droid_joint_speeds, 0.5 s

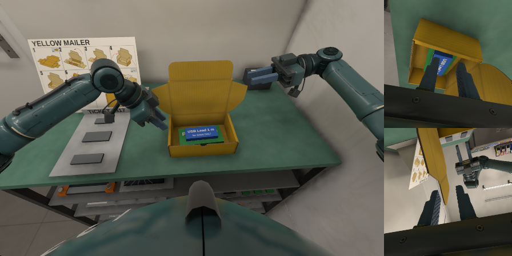R joints 66 38 -51 57 138 -88 100, 562 -167 1008, -11 97 -22, -99 -11 1, 27. L joints 57 46 -54 113 77 -80 165, 458 118 900, 19 -44 -88, 95 30 6, 30. Torso joints 331. Base. Head 3 47. Camera 109 4 1258, 67 3 -74, 5 -100 0

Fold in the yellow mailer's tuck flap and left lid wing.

[-0.02, -0.21, 0.13, -0.24, 0.19, -0.02, -0.06, 0.72, -0.61, 0.59, 0.44, 0.04, 0.55, 0.85, -0.53, 0.89, 0.000, 0.000, 0.000, 0.000, 0.00, 0.00]
